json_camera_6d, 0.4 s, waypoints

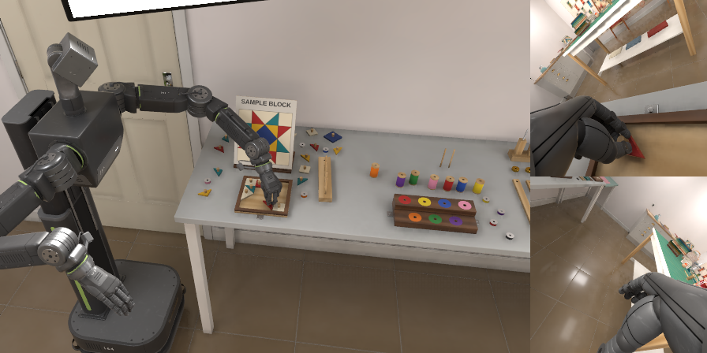R -380 309 1154, 1 76 65, 93 23 -27, 81, tips 13 -10 103, 18 89 104, 3 90 105, -11 90 102, -24 88 86. L 14 90 1692, 1 76 65, -52 -55 65, 4, tips 13 -31 105, 21 -46 106, 5 -49 106, -8 -35 50, -18 -34 45. Base. Camera 1200, -1 -76 -65
{"right": {"position": [-0.380, 0.309, 1.154], "rotation": [0.355, -0.610, 0.709, 0.935, 0.225, -0.274], "gripper": 0.081, "thumb": [0.013, -0.010, 0.103], "index": [0.018, 0.089, 0.104], "middle": [0.003, 0.090, 0.105], "ring": [-0.011, 0.090, 0.102], "little": [-0.024, 0.088, 0.086]}, "left": {"position": [0.014, 0.090, 1.692], "rotation": [-0.852, 0.348, -0.391, -0.523, -0.548, 0.652], "gripper": 0.004, "thumb": [0.013, -0.031, 0.105], "index": [0.021, -0.046, 0.106], "middle": [0.005, -0.049, 0.106], "ring": [-0.008, -0.035, 0.050], "little": [-0.018, -0.034, 0.045]}, "base": [0.000, 0.000, 0.000]}

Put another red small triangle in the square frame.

{"right": {"position": [-0.380, 0.309, 1.154], "rotation": [0.355, -0.609, 0.710, 0.935, 0.225, -0.275], "gripper": 0.081, "thumb": [0.013, -0.010, 0.103], "index": [0.018, 0.089, 0.104], "middle": [0.003, 0.090, 0.105], "ring": [-0.011, 0.090, 0.102], "little": [-0.024, 0.088, 0.086]}, "left": {"position": [0.016, 0.095, 1.694], "rotation": [-0.852, 0.348, -0.391, -0.524, -0.548, 0.653], "gripper": 0.000, "thumb": [0.014, -0.039, 0.102], "index": [0.019, -0.042, 0.105], "middle": [0.005, -0.044, 0.103], "ring": [-0.008, -0.034, 0.050], "little": [-0.018, -0.034, 0.044]}, "base": [0.000, 0.000, 0.000]}
